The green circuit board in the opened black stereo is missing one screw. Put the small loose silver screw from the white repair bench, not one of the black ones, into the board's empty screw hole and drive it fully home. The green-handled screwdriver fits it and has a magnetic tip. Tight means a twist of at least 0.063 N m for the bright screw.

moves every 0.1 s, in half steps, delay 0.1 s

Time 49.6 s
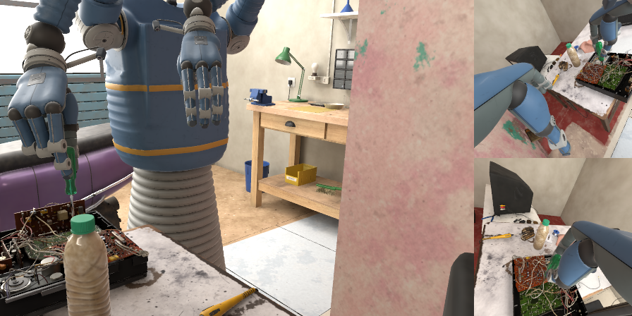C514 R413552449520598495503495400006t526554697i530600699m511571602r482561594e427393520 L473531510500600500480500598154t526517696i537333698m507332700r478331694e532400607

R497486504500472502500e449490479
R498488500500432502500e378484446
R498492498500408500500e336488428
R498494498500400498500e326496427
R498494500500398498500e370518430
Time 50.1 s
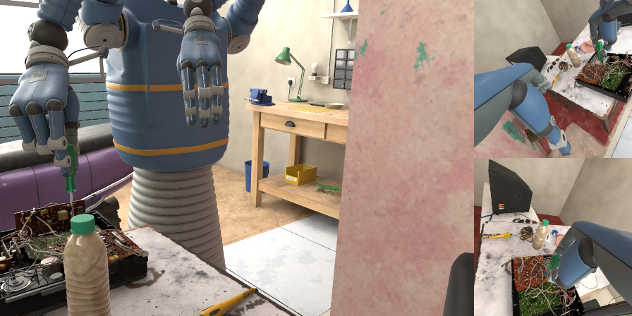C514 R413550450518598497515494401006t526553697i530599699m511571602r482561594e422392519 L472531510500600500480500598154t526517696i537333698m507332700r478331694e532400607

R500494500500392498500e438550428
R500494502500384500500e475570424
R499498504500374500500
R499498504502364500500
R497498504502358498500
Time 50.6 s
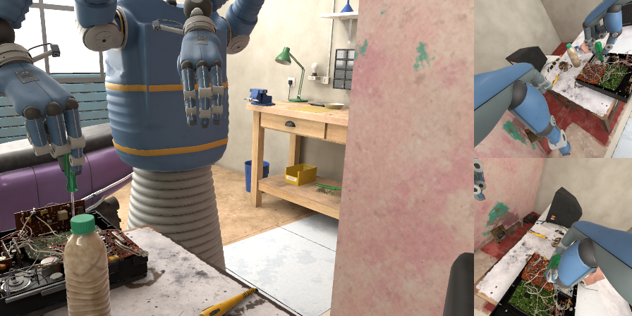C514 R414550449515598509576494435006t526553697i530599699m511571602r482561594e408397508 L473531510500600500480500598154t526517696i537333698m507332700r478331694e532400607

R497498504502352498500
R499498506502350500500
R501496506502348500500
R503496507502348500500
R505496507502348500500e577598469
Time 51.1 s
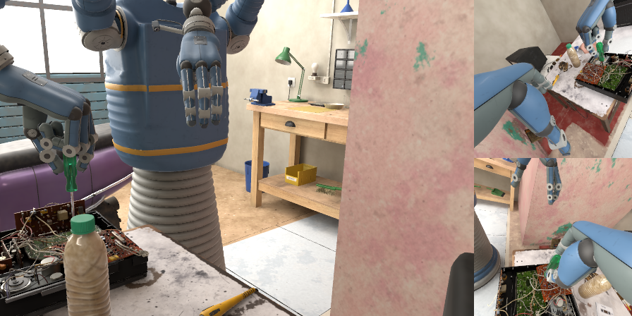C514 R413550450501598518597495524006t526553697i530599699m511571602r482561594e410414495 L472531509500600500480500598154t526517696i537333698m507332700r478331694e532400607

R503496507502358500500
R503498505502382500500
R501496504502414502500
R501498504502450502500
R499500504
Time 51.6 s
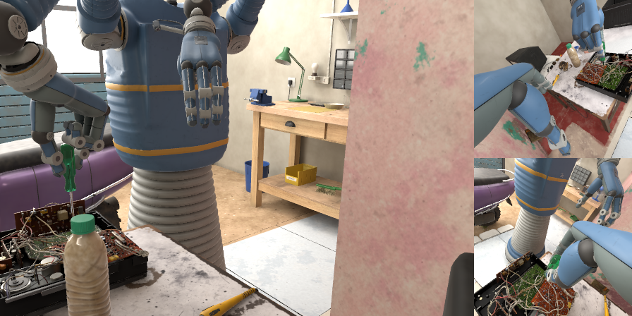C514 R413550450487598513545494589006t526553697i530599699m511571602r482561594e424425494 L473531510500600500480500598154t526517696i537333698m507332700r478331694e532400607

R502500502502490500500
R500500502502498500500
R502500502
R499500504e490520486
R501502504
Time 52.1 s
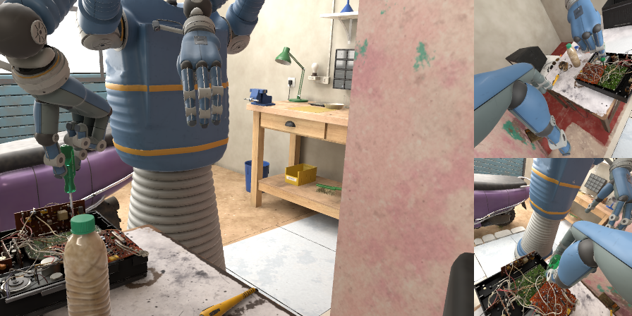C514 R413551450485598512535494593006t526553697i530599699m511571602r482561594e427427494 L472531510500600500480500598154t526517696i537333698m507332700r478331694e532400607

R499502504
R499502504
hold
hold
R500500502498546500500
R498500502498592500500
